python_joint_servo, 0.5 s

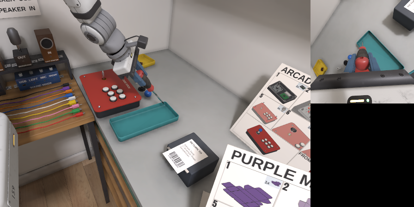R joints -23 25 126 -101 13 -20, 570 161 199, 56 -1 -83, -52 -78 -35, 31. Torso joints 570. Base. Camera 319 -346 554, 40 66 -63, 88 -48 6
arm.servo_j([-0.400, 0.433, 2.195, -1.764, 0.233, -0.352])
arm.gripper.move(0.031)
torso.move(0.570)
base.move(0.000, 0.000, 0.000)

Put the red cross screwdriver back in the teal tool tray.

arm.servo_j([-0.394, 0.514, 2.308, -2.539, 0.500, -0.215])
arm.gripper.move(0.022)
